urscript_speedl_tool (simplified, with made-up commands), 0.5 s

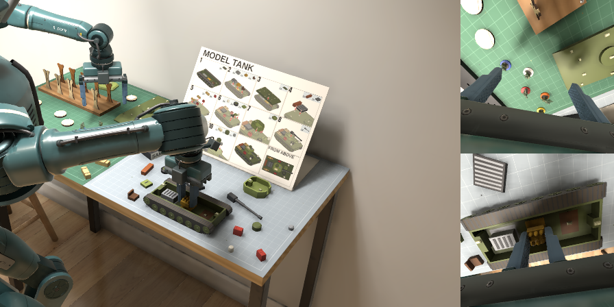R -47 849 1048, 2 100 -1, 84 -2 -54, 25. L -332 796 1441, 0 100 -1, 97 1 24, 110. Base. Camera 888, 4 56 83, 100 -7 0

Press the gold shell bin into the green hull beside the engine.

right: speedl(in_tool([0.002, -0.001, 0.024, 0.02, -0.01, -0.02]), a=5)
right: rq_move(210)
left: speedl(in_tool([0.000, 0.000, 0.000, 0.00, 0.00, 0.00]), a=5)
left: rq_move(0)
set_base([0.000, 0.000, 0.000])
